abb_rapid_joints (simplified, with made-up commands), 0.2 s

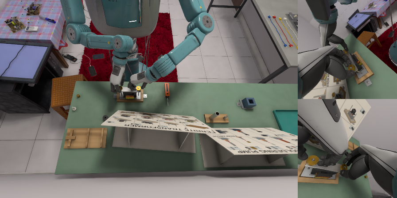R joints 45 0 -56 90 -4 -105 76, 496 -15 907, 0 0 -100, 90 -44 0, 23, tips 14 27 124, 24 64 126, 6 65 125. L joints 64 29 -68 80 90 -64 -50, 498 80 908, 0 0 -100, -2 100 0, 23, tips 16 -28 125, 23 -66 125, 6 -65 125. Torso joints 349. Base. Camera 868 87 1558, -42 6 -90, 3 100 6
T_ROB_R: MoveAbsJ [44.8,-0.2,-56.2,89.9,-4.3,-105.4,76.3], v10, fine, tool0;
T_ROB_R: g_MoveTo 22.5;
T_ROB_R: Set_thumb [14.1,27.0,124.1];
T_ROB_R: Set_index [23.7,64.1,125.6];
T_ROB_R: Set_middle [5.9,64.9,125.1];
T_ROB_L: MoveAbsJ [64.3,29.3,-68.1,80.0,89.7,-64.3,-49.6], v10, fine, tool0;
T_ROB_L: g_MoveTo 22.6;
T_ROB_L: Set_thumb [16.0,-27.8,124.6];
T_ROB_L: Set_index [23.2,-65.6,124.7];
T_ROB_L: Set_middle [6.4,-65.4,125.0];
Set_torso [349.5];
Set_base [0.0,0.0,0.0];

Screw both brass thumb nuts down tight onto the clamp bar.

T_ROB_R: MoveAbsJ [45.3,5.7,-57.1,96.0,2.7,-98.0,65.5], v150, fine, tool0;
T_ROB_R: g_MoveTo 28.7;
T_ROB_R: Set_thumb [14.2,25.0,124.1];
T_ROB_R: Set_index [23.7,68.1,125.7];
T_ROB_R: Set_middle [5.8,68.9,125.1];
T_ROB_L: MoveAbsJ [62.8,33.3,-68.8,89.4,78.8,-57.5,-27.0], v200, fine, tool0;
T_ROB_L: g_MoveTo 28.0;
T_ROB_L: Set_thumb [16.0,-24.8,124.7];
T_ROB_L: Set_index [23.1,-67.2,124.8];
T_ROB_L: Set_middle [6.4,-68.4,125.0];
